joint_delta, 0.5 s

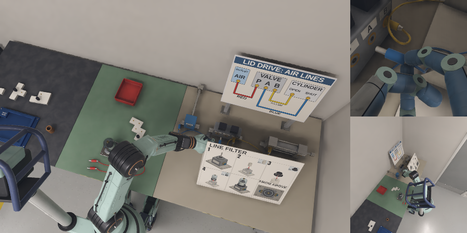R joints 27 20 116 68 -39 76, 437 -405 75, 29 -84 -46, -94 -16 -30, 15, tips 0 28 101, 8 -1 140, -10 3 143. Torso joints 154. Base. Camera 1 -309 1408, 37 11 -92, 28 -96 0

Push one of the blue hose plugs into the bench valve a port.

R506559441503496513499t500500500i484499491m517496490 B500500500
